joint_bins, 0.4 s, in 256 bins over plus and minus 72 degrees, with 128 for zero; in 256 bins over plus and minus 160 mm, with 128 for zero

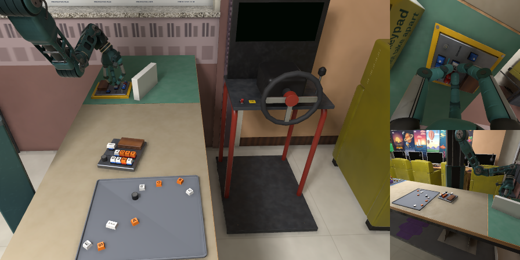R joints -50 29 77 -41 -104 -98, 428 300 856, 0 0 -100, -73 69 0, 10, tips 0 -13 152, 12 7 153, -11 6 153. Torso joints 697. Base. Camera -61 -949 1495, 50 64 -58, 79 -62 1

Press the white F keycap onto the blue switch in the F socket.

128 128 127 128 129 129 0 128 133 128 124 125 128 132 126 128 128 128 128 128
